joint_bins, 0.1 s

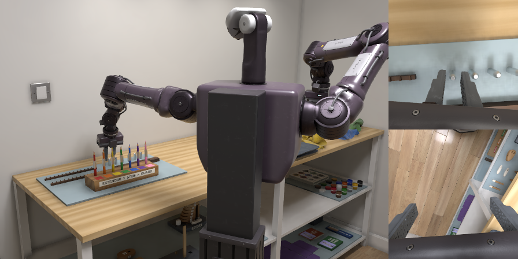R joints 142 25 -129 98 -72 43 153, 490 -150 279, 0 0 -100, 0 100 0, 110. L joints -19 98 -8 62 -56 12 -56, 362 752 50, 14 20 -97, 81 -59 0, 22. Torso joints 722. Base. Camera -1082 -291 621, 89 38 -24, 39 -92 0

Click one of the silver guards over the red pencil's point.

128 128 128 128 128 128 128 255 110 129 138 127 135 131 132 51 128 128 128 128
